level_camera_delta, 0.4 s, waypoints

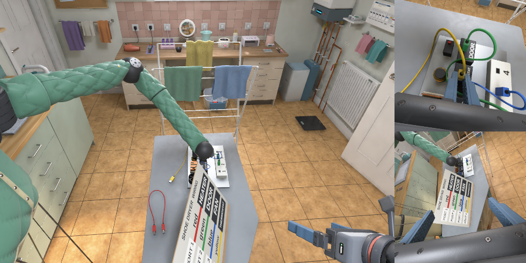R 261 478 258, -32 64 70, 94 31 14, 110. L 32 922 933, -2 76 65, 100 1 3, 12. Base. Camera 1837, 0 63 78, 100 -1 0

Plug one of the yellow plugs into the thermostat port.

R501501500500500500500 L501508501499500500488 B500500500
